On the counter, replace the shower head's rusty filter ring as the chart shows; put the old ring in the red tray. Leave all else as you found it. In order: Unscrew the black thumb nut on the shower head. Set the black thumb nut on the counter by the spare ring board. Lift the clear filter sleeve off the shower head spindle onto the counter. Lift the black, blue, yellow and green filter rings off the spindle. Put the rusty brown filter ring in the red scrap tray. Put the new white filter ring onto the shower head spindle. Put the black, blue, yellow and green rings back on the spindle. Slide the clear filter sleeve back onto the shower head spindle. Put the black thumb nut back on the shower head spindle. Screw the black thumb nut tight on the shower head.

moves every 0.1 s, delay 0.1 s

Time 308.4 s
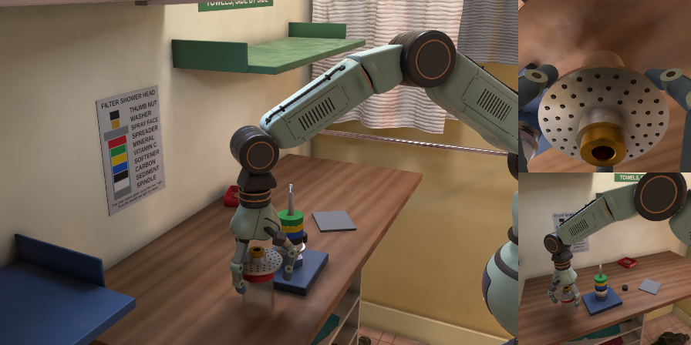C519 R496628472500600500400499502085t500444647i541524647m459524646e572530496

R500508500t500508500i496498500m504498500
R500505500t500509500m503498500
Rt500501500i495497500m504498500
Rt500505499i490494498m510494498
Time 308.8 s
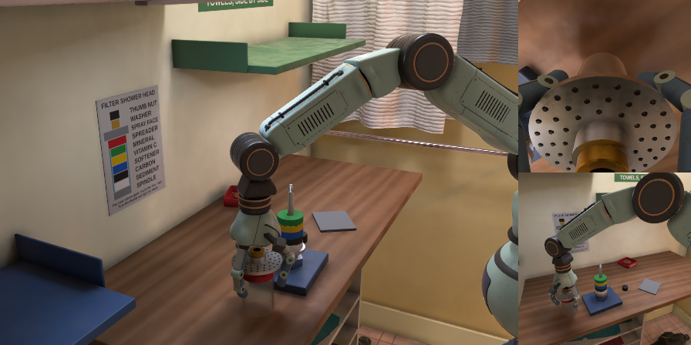C519 R496630472499600500400499502073t500453647i537522647m462522646e571531496

Rt500503500i497498500m503498500
Rt500504500i498499500m502499500
Rt500505500i502501501m500500501
Rt500505500
Rt500501500i498499500m501499500
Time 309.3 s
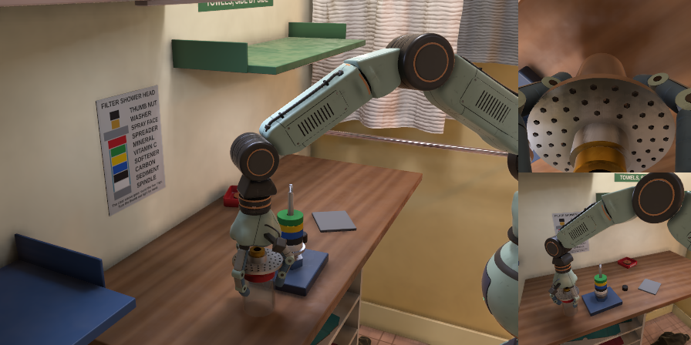C519 R496630472499600500400499502063t500458647i534519647m467519646e571531496

Rt500505499i491495498m508496498
Rt500510498i485491496m514492496
Rt500513497i484491495m516491495
Rt500512497
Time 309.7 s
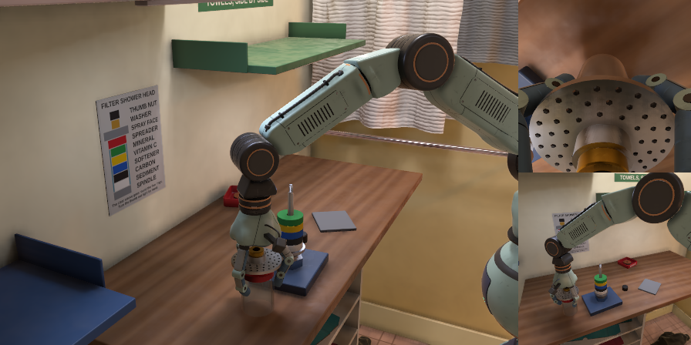C519 R496630472499600500400499502059t500460646i531518646m469518646e571531496

Rt500509498i488493496m512493496
Rt500507498i490494497m510494497
Rt500506499i492495498m508495498
Rt500505499
Rt500507499
R501499500i491495497m509494497
R501493500
R500486500
R500481499500502500500
R501478499500505500500
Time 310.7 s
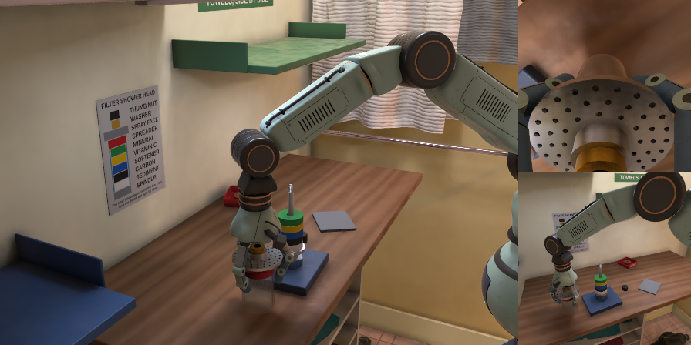C519 R496626472499600500400499503059t500460646i531517646m468517646e573529496

R501473498500509500500
R502469497500512500500
R503464497500515500500
R505461499500517499500
